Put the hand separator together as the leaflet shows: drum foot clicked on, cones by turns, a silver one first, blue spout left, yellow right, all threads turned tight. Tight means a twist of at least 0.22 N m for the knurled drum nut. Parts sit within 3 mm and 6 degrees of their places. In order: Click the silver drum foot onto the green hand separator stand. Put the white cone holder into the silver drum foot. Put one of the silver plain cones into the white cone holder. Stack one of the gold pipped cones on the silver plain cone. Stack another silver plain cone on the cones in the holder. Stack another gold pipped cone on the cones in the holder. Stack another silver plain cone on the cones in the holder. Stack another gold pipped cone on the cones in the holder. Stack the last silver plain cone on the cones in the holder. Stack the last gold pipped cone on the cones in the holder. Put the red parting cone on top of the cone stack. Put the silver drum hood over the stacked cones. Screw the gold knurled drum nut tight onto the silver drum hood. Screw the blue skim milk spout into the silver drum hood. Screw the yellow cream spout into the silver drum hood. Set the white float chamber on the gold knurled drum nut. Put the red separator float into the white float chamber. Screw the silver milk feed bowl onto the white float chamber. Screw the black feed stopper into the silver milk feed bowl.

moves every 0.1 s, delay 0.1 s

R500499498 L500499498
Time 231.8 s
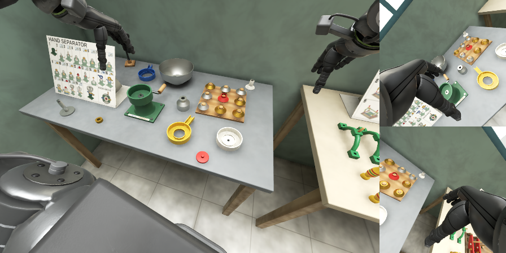C551 R579554335500600500547500588080t513490603i518589604m503590605r489590602l476588586e605511247 L454548349500600500454500411081t513510603i518411604m503410605r489410602l476412586e388523281 E528550

B502501504
B507504513
R500500500 B514508525
B521512537
B528516549
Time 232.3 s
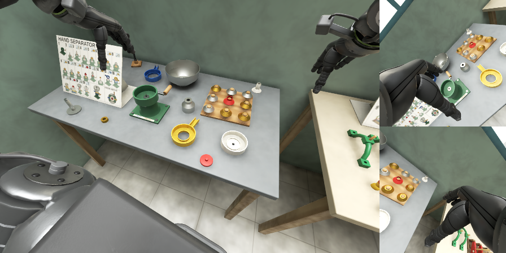C550 R579554336500600500547500589080t513490603i518589604m503590605r489590602l476588586e605511246 L454548350500600500454500411081t513510603i518411604m503410605r489410602l476412586e389523282 E528550

L499501502 B533519559
B536522566
B539524571
B541525575
B542526577
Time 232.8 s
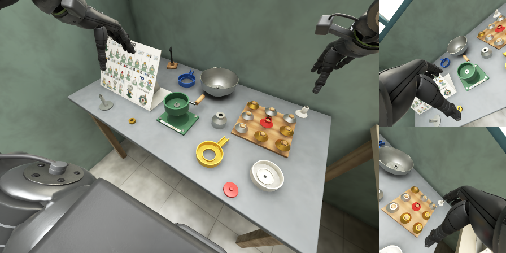C551 R579554336500600500547500589080t513490603i518589604m503590605r489590602l476588586e605511241 L454548349500600500454500411081t513510603i518411604m503410605r489410602l476412586e389523281 E528550

B541526576
B540524572
B537522567
B533519560
B527516550
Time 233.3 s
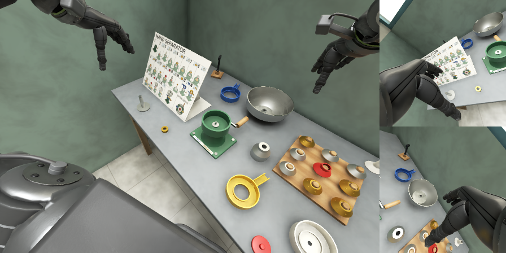C551 R579554335500600500547500588080t513490603i518589604m503590605r489590602l476588586e605511241 L454548349500600499454500411081t513510603i518411604m503410605r489410602l476412586e389523280 E528550

B522513539
B515509528
B508504515
hold
R502499496
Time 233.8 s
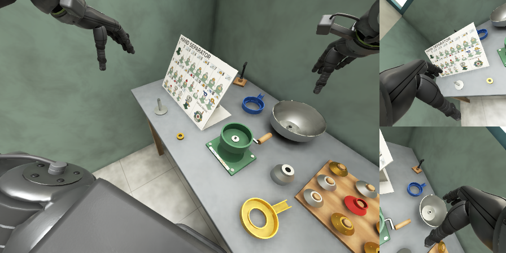C551 R580554335500600500547500588080t513490603i518589604m503590605r489590602l476588586e605511245 L454548349500600499453500411081t513510603i518411604m503410605r489410602l476412586e388523279 E528550

hold
hold
hold
hold
hold
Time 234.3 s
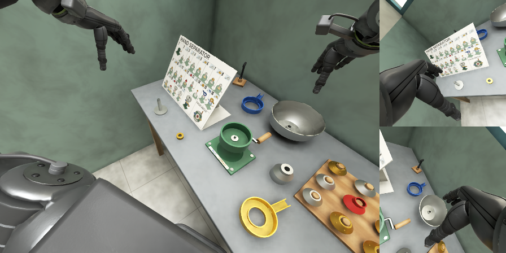C551 R579554335500600500547500589080t513490603i518589604m503590605r489590602l476588586e605511247 L454548349500600500454500411081t513510603i518411604m503410605r489410602l476412586e388523280 E528550

hold
hold
Li501500500r500507501l500501501
Lm501500500r500532497l501517506
Li502500500m502500500r501553476l505544499
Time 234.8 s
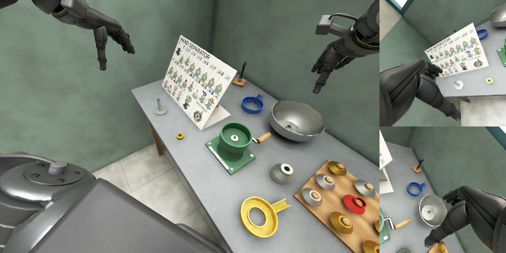C551 R579554335500600500547500589080t513490603i518589604m503590605r489590602l476588586e605511247 L454548349500600500454500411081t513510603i518411604m503410605r490414603l476413586e388523281 E528550

Lr502548460l506553476
Lr502525458l504537460
Lr501505474
Lr500500490
Lr500500496l500499495
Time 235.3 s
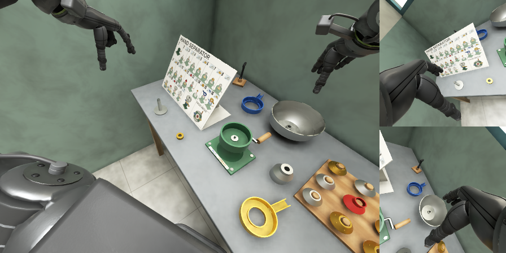C551 R579554335500600500547500589080t513490603i518589604m503590605r489590602l476588586e605511247 L454548349500600500454500411081t513511603i520411604m505410605r492466558l482468553e388523281 E528550

L500500501
L498505510501501498500r500500499e499509509
L494516525501501496500e498523519
R500500499 L492531543501502495500e498539532
L493550558501503496500e503553544
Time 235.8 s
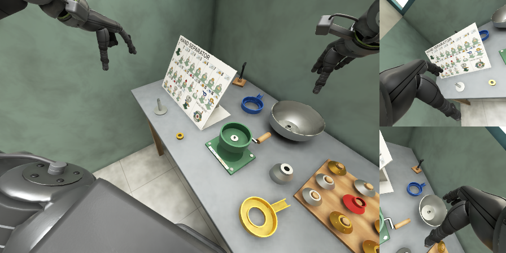C551 R579554335500600500547500589080t513490603i518589604m503590605r489590602l476588586e605511247 L453551355503600500453502412081t513511603i520411604m505410605r491466555l482467551e387526284 E528550

L500568565501505498500e510561550
L510581561501507501500
L519583550501508504500e524559546
L524573536501508506500e526547538
L521553522501506506500
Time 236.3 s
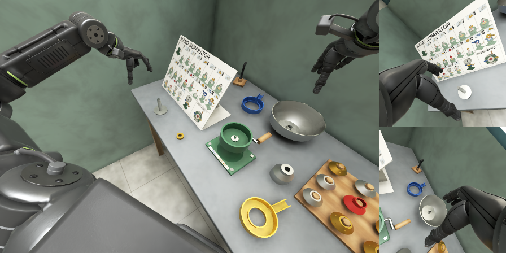C551 R580554335500600500547500588080t513490603i518589604m503590605r489590602l476588586e605511246 L455583381504600499444502417081t513511603i520411604m505410605r491466555l482467551e393552303 E528550

L514530511
hold
hold
L500499498501500500500
hold
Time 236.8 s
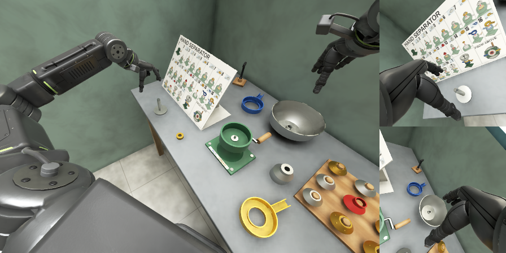C551 R579554335500600500547500589080t513490603i518589604m503590605r489590602l476588586e605511247 L460594386500600500441500419081t513511603i520411604m505410605r491466555l482467551e398560310 E528550

Li500501500
L501504501t500494501i500509501m500506500
L501512505t500489501i500514501m500512500
L502525511t500489501i500514501m500512500
L504536516t500488500i500512500m500512500
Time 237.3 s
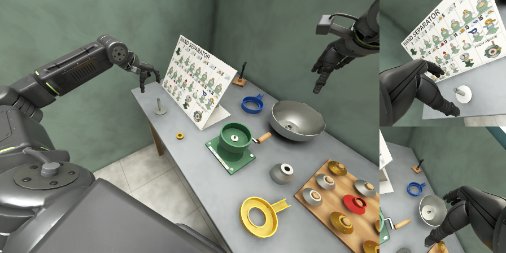C551 R579554335500600500547500589080t513490603i518589604m503590605r489590602l476588586e605511247 L460597387500600500441500419070t513503604i520422605m505418605r491466555l482467551e398560311 E528550

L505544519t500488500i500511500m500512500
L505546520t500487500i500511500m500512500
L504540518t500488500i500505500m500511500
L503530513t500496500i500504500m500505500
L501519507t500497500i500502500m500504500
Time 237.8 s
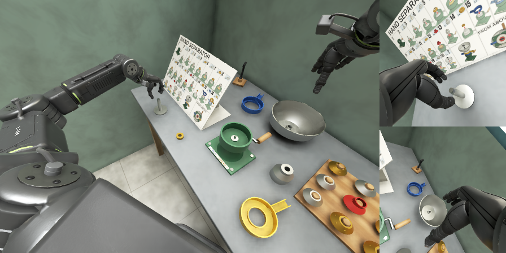C551 R579554335500600500547500589080t513490603i518589604m503590605r489590602l476588586e605511246 L461616396500600499441500419037t513486605i520436606m505436605r491466555l482467551e405570315 E528550

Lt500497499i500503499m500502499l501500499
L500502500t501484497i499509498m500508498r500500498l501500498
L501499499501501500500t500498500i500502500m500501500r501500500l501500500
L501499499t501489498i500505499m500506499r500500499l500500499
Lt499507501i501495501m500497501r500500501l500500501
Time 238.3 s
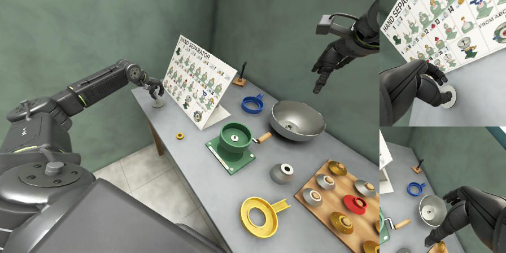C551 R579554335500600500547500589080t513490603i518589604m503590605r489590602l476588586e605511247 L462619397500600500440500420023t513477603i519442605m505441604r492466555l482467550e407572316 E528550

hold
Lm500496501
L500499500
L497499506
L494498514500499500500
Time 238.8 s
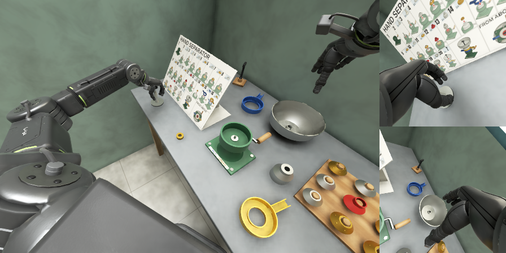C551 R579554335500600500547500589080t513490603i518589604m503590605r489590602l476588586e605511247 L462619398500600500440500420032t512483604i520438605m505439605r492466555l482467550e407572316 E528550

L490498524
L487499531
L487499529
L490499523
L494498512
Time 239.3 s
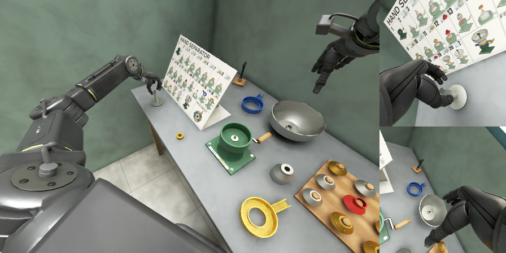C551 R579554335500600500547500589080t513490603i518589604m503590605r489590602l476588586e605511246 L457619409501600499441500420032t512483604i520438605m505439605r492466555l482467550e415574321 E528550

L498498505501499501500
hold
hold
hold
hold
L500498498
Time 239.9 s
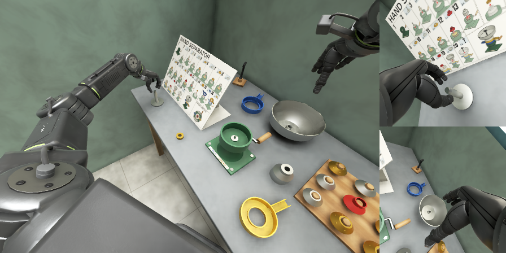C551 R579554335500600500547500589080t513490603i518589604m503590605r489590602l476588586e605511246 L456619412500600500441500419032t512483604i520438605m505439605r492466555l482467550e418575323 E528550

hold
L500497497
hold
hold
hold
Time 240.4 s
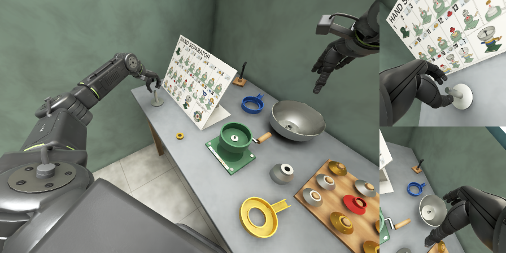C551 R579554335500600500547500589080t513490603i518589604m503590605r489590602l476588586e605511246 L456619411500600500441500419032t512483604i520438605m505439605r492466555l482467550e417574323 E528550

L499501504
L497504507
L498513506
L499521503
L500526500
L500524499
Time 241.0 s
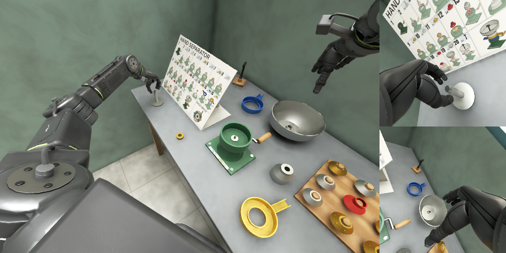C551 R579554335500600500547500589080t513490603i518589604m503590605r489590602l476588586e605511246 L455623414500600500441500419032t512483604i520438605m505439605r492466555l482467550e420576324 E528550

L500516498
L500507498
L500501498
hold
hold
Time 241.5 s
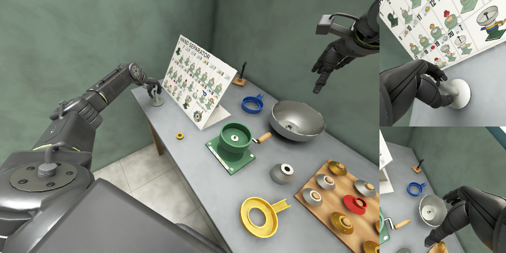C551 R579554335500600500547500589080t513490603i518589604m503590605r489590602l476588586e605511246 L455630414500600500441500419032t512483604i520438605m505439605r492466555l482467550e422579324 E528550

hold
Rr500499500
Ri501500500m501500500r500483501l501493503
Ri502500500r501456489l503469505
Rm502500500r502446464l506449489
Rr502462455l505453465
Rr501486465l504475460
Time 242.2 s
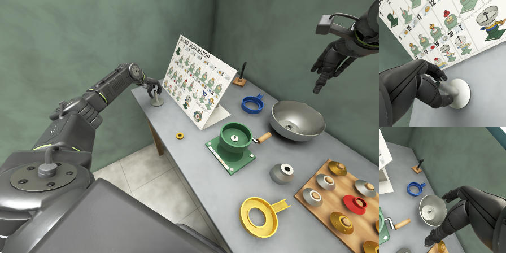C551 R579554335500600500547500589080t513490603i520589604m505590605r491539582l479546586e605511246 L455630414500600500441500419032t512483604i520438605m505439605r492466555l482467550e422579324 E528550

Rl501495475
Rr500500496l500501491
Rr500500498
R499500498500501503500
R494502499501502509500l500500499
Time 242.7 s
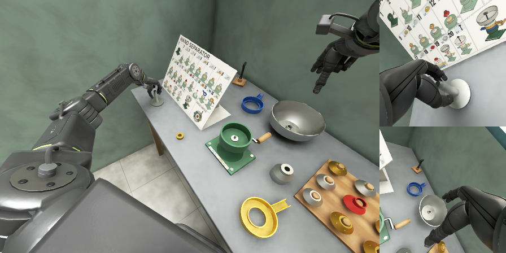C551 R579554335500600500547500588080t513489603i520589604m505590605r491534556l482533551e605511246 L455630414500600500441500419032t512483604i520438605m505439605r492466555l482467550e422579324 E528550

R487505499502505518500e504504499
R480506499503509528500e506505497
R473504499503514539500e508507495
R468498501502520551500e511511493
R466489503500526562500e514515492
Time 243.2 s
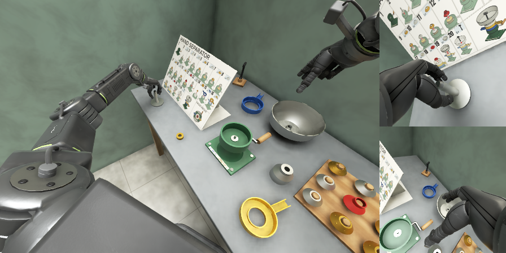C551 R570556336462592505554518582080t513489603i520589604m505590605r491534556l482533551e607513245 L455630414500600500441500419032t512483604i520438605m505439605r492466555l482467550e422579324 E528550

R470477507498532571500e516517489
R481465511494538579500e517519487
R498455516490543587500e517521485
R522450520485547594500e518523483
R549452522481550600500e518524481
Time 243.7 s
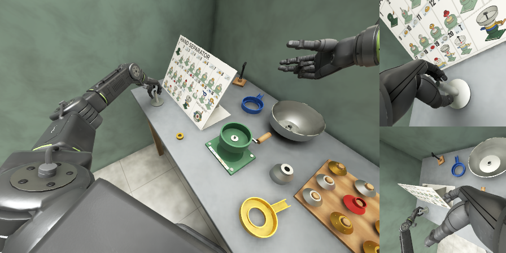C551 R558540342410508544531581549080t513489603i520589604m505590605r491534556l482533551e613519240 L455630414500600500441500419032t512483604i520438605m505439605r492466555l482467550e422579324 E528550

R576463521477551605500e517524480
R598483516476552608500
R613508506476552609500
R616533492477552608500
R610556477479552605500
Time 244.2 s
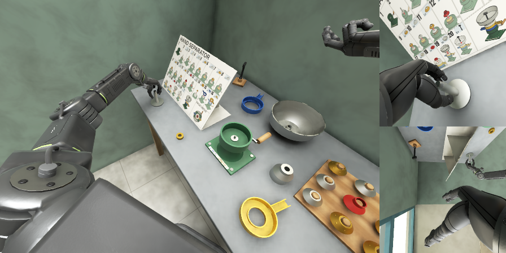C551 R600529352521463591425553539080t513489603i520589604m505590605r491534556l482533551e621529230 L455630414500600500441500419032t512483604i520438605m505439605r492466555l482467550e422579324 E528550

R594573464481552600500
R575583453483552593500e507518479
R553585445484551585500e505514480 L500499499
R534581442484550575500
R518572442484546565500
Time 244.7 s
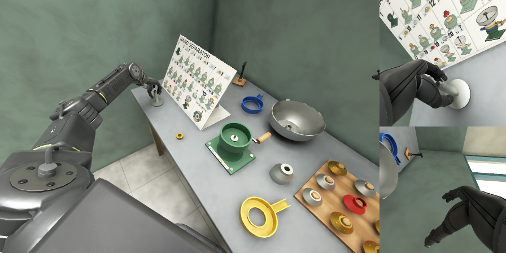C551 R637566333561566543468471590080t513489603i520589604m505590605r491534556l482533551e625538219 L455630414500600500441500419032t512483604i520438605m505439605r492466555l482467550e422579324 E528550

R506561446485541555500
R499549453487536545500
R495537462489529534500
R495525472491521524500
R496514483494512514500
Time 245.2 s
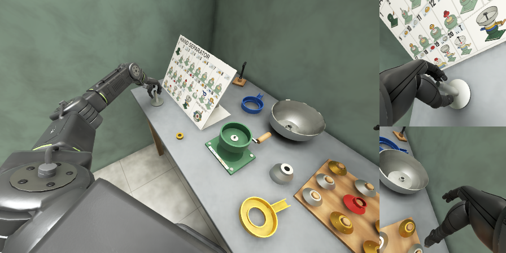C551 R638591311509600505539492592080t513489603i520589604m505590605r491534556l482533551e626544212 L455630414500600500441500419032t512483604i520438605m505439605r492466555l482467550e422579324 E528550

hold
R499501497
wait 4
R499499498
hold
hold
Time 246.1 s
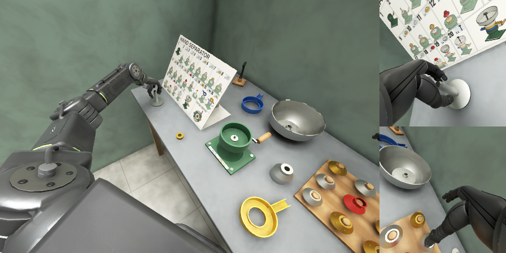C551 R637594308500600500546500589080t513489603i520589604m505590605r491534556l482533551e626544211 L455630414500600500441500419032t512483604i520438605m505439605r492466555l482467550e422579324 E528550

hold
R508503495500503500500t500504501i500493501m500496500 L500500499500499499500t500496500i500504500m500504500
R517509491500506500500t500509501i500488501m500491500 Lt500495500i500505500m500505500
R529516485500510501500t500511501i500486501m500488500 Li500505500m500505500
R537521480500513500500t500513500i500488500m500488500e500505492 Lt500496500i500505500m500505500
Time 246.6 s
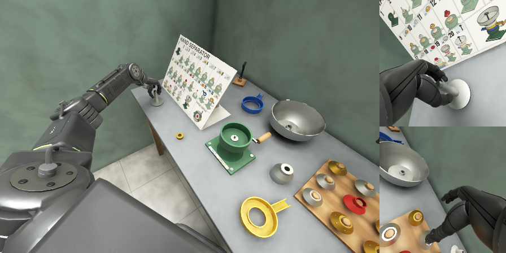C551 R640596306500600500550500586074t513495604i520580605m505584605r491534556l482533551e626545210 L455630414501600500442500419025t512480604i520442605m505442605r492466555l482467550e422579324 E528550

R543525477500515500500t500512500i500489500m500488500e500505493 Lt500497500i500505500m500505500
R546525476500515500500t500512500i500489500m500488500 Lt500497500i500505500m500505500
R547526476500516500500t500507500i500495500m500489500 Lt500497500i500505500m500505500
R547526476500516499500t500505500i500496500m500495500 Lt500497500i500505500m500500499
R547527475500516499500t500504500m500496500 Lt500497500i500505500m500499500
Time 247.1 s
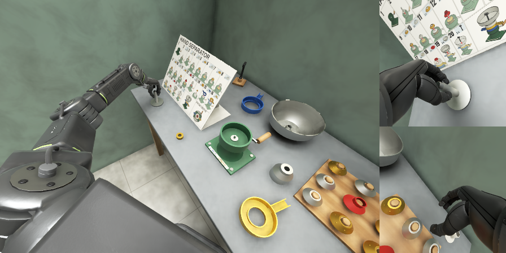C551 R660607296499600500569501573042t513511605i520565606m505566605r491534556l482533551e626548207 L455630414501600500442500419014t512476604i520449605m505448606r492466555l482467550e422579324 E528550

R547526475500516499500t500499500i500499500m500499500 L499498499t500501500i500506500
R547526476500516500500t500504499i500497499m500496499r500500499l500500499 L500488498t500497499i499502499m500503499
R546526476500516499500t500501500i500499500m500499500 L502477495t501492498i498504498m500506498r500500498l500500498
R545526477500515499500t500504500i500498500m500498500e500507518 L509465483500501500500t501488497m500506498
R542524478500515499500t500501500i500501500m500501500 L518461470500502500500t501492498m500505499r500500497l501500498
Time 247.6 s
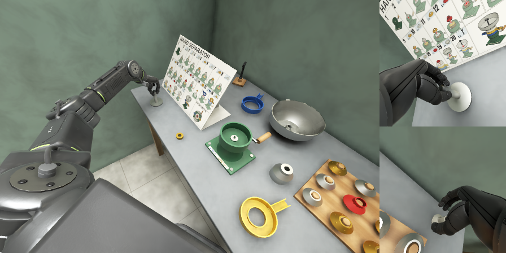C551 R681620285499600500584501554035t513514604i520563605m505563605r491534555l482533550e626552209 L455625413500600500442500418010t513474604i519454605m505448605r492466554l482467549e420578324 E528550

R534518482500512499500m500501500r500500501 L525462458500503500500t500493498i500501499m499506498l501500498
R525513487500509499500 L530467451t500492498i500502499m499507497r500500498
R514507493 L532471449499503499500r500500498l500500498e477484487
L535474448499503499500t500491497i500503499m500508496r500500498l500500498e483485491
L536477448499503499500t499491497m500508497r500500498
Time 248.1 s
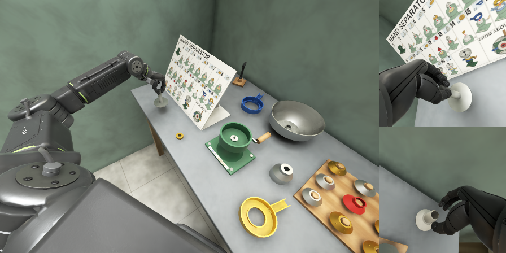C551 R694627279499600500591501541035t513515604i520563605m505563605r491533556l482533550e626556216 L467610394500600501439501421008t514472604i519455604m505448605r492467551l482467547e407571318 E528550

L538479449499503500500i500502500r500500498l500500498
L539480450499503500500
R499499499 L542481451499503499500
L544482452499503499500t499491497m500510496r500499499l500499499
L545483453499503499500
